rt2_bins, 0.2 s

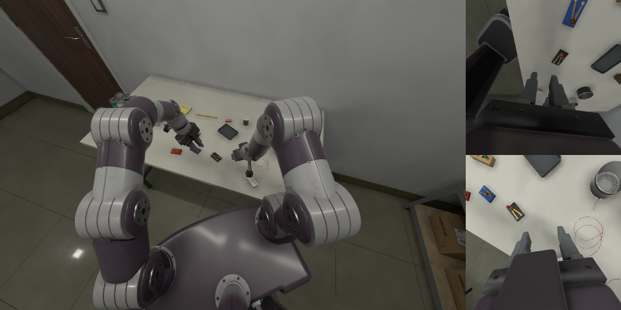R 406 -209 916, 51 4 -86, -3 -100 -7, 56. L 483 -31 964, -16 -27 -95, 70 -71 9, 26. Camera 9 -25 1583, 51 -19 -84, -35 -94 0

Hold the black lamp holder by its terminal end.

0 137 139 124 124 110 163 103 134 122 123 142 106 51 185
